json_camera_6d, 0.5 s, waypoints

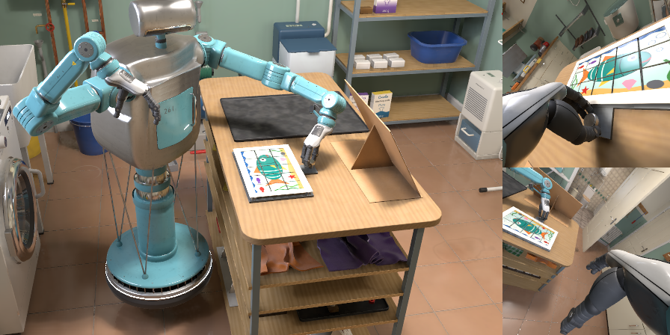R -317 -142 1555, -2 86 52, 98 12 -16, 96, tips 15 -12 123, 21 106 124, 4 106 125. L 213 -22 2004, -2 85 52, 58 -41 70, 25, tips 18 -26 124, 24 -66 125, 7 -66 125. Base. Camera 1050, 2 -86 -52
{"right": {"position": [-0.317, -0.142, 1.555], "rotation": [0.195, -0.502, 0.843, 0.981, 0.118, -0.157], "gripper": 0.096, "thumb": [0.015, -0.012, 0.123], "index": [0.021, 0.106, 0.124], "middle": [0.004, 0.106, 0.125]}, "left": {"position": [0.213, -0.022, 2.004], "rotation": [-0.813, -0.315, 0.489, 0.582, -0.413, 0.701], "gripper": 0.025, "thumb": [0.018, -0.026, 0.124], "index": [0.024, -0.066, 0.125], "middle": [0.007, -0.066, 0.125]}, "base": [0.000, 0.000, 0.000]}

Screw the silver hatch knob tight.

{"right": {"position": [-0.316, -0.142, 1.555], "rotation": [0.195, -0.502, 0.843, 0.981, 0.118, -0.157], "gripper": 0.096, "thumb": [0.015, -0.012, 0.123], "index": [0.021, 0.106, 0.124], "middle": [0.004, 0.106, 0.125]}, "left": {"position": [0.213, -0.021, 2.004], "rotation": [-0.999, 0.002, -0.043, -0.038, -0.518, 0.854], "gripper": 0.032, "thumb": [0.017, -0.022, 0.124], "index": [0.024, -0.070, 0.125], "middle": [0.007, -0.071, 0.125]}, "base": [0.000, 0.000, 0.000]}
